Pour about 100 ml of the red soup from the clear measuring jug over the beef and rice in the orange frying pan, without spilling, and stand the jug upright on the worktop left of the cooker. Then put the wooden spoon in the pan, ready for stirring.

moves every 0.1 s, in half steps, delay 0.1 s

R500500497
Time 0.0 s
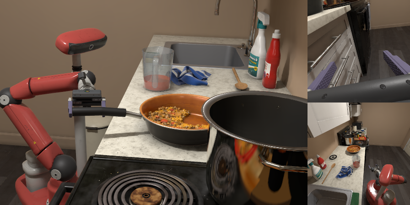C521 R443637551517528406402496481110e350644605

R500496497
R500484497e500484500
R499470498e500468500
R499458498e500458500
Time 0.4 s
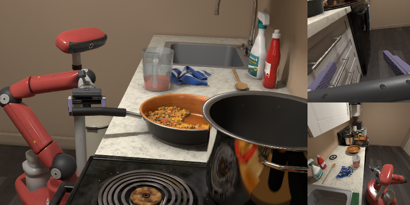C521 R443634551517528406402496481110e350643605

R499450498e502456499
R500450497e503456500
R500456497e501458502
R500458497e500458500
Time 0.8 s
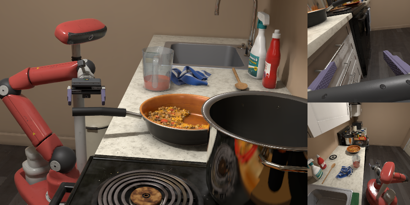C521 R443624551517528406402496481110e350633605

R500456497e500458500
R500460497e500460500
R499462498e500460500
R499460498e498460501
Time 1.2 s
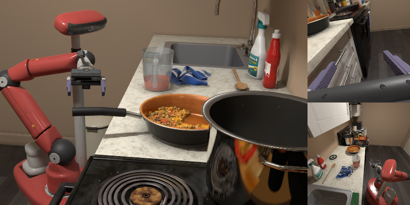C521 R443615551517528406402496482110e350624605

R500464497e498460501
R500476497e497464500
R500490497e497482500
hold
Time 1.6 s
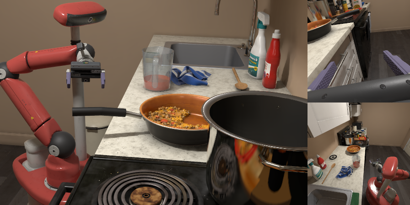C521 R443608551517528406402496481110e350616605

hold
hold
hold
R502498496501500492500
R505496496502498483497
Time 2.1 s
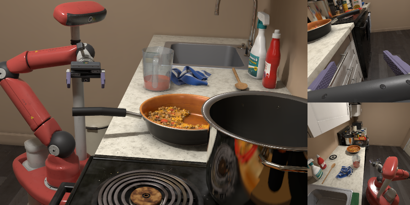C521 R443608551517528406402496481110e350615605

R507496496502496470500
R509494495501494458493
R512494496507492442500
R515494496513490430494
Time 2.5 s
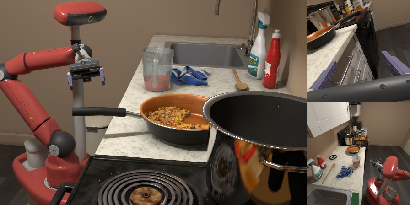C521 R445607551525525406404518479103e347618607

R514492499520490420500
R514492501527488413494
R514494501537488413500
R511496501544490415494
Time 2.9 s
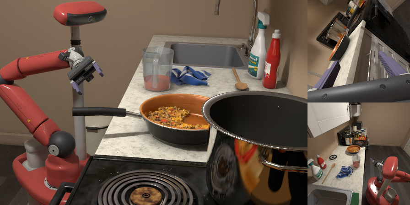C521 R448606551545517412432571479091e341626610

R509498498550494418500
R507498496555496422493
R506498495560498425500
R504498492564500430493
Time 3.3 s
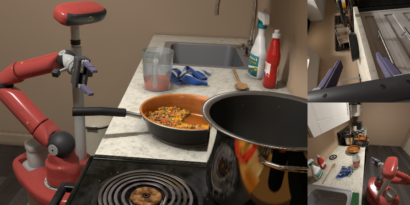C521 R450605551559515421488599510078e339632616

R507500489568502434500
R508502488572506436494
R508502488574508442500
R508502488575508444493
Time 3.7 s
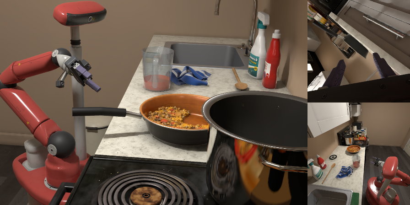C521 R451605549567521428536574556065e341632620

R512504490578510447500
R516504492582510451493
R519504495583510456500e517470486
R522502498584512457492e519470485
